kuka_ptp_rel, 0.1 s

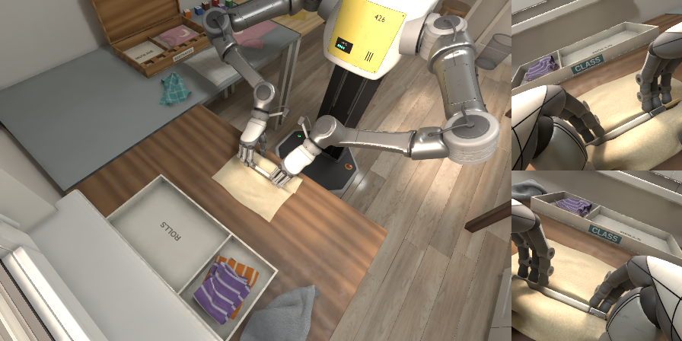R joints 63 48 -88 116 20 -62 109, 620 -52 23, 5 28 -96, 100 0 5, 47, tips 13 18 134, 24 82 135, 7 82 136, -11 83 132. L joints 76 48 -105 116 17 -55 124, 617 47 23, 6 -27 -96, -100 1 -6, 46, tips 13 -19 134, 25 -80 135, 6 -82 135, -11 -82 131. Torso joints 678. Base. Camera 1082 261 774, -46 -31 -83, -63 77 6

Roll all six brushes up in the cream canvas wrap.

R: PTP_REL {A1 -0.06, A2 0.09, A3 0.00, A4 0.15, A5 -0.08, A6 -0.05, A7 0.03}
R: GRIP(48.1)
R: SET_thumb({thumb_x -0.1, thumb_y -1.3, thumb_z -0.9})
R: SET_middle({middle_x 0.0, middle_y 0.8, middle_z 1.1})
L: PTP_REL {A1 -0.06, A2 0.10, A3 0.00, A4 0.17, A5 -0.10, A6 -0.09, A7 0.02}
L: GRIP(44.2)
L: SET_thumb({thumb_x 0.0, thumb_y 4.0, thumb_z 1.0})
L: SET_index({index_x 0.0, index_y -2.9, index_z -0.1})
L: SET_middle({middle_x 0.0, middle_y -2.0, middle_z 0.0})
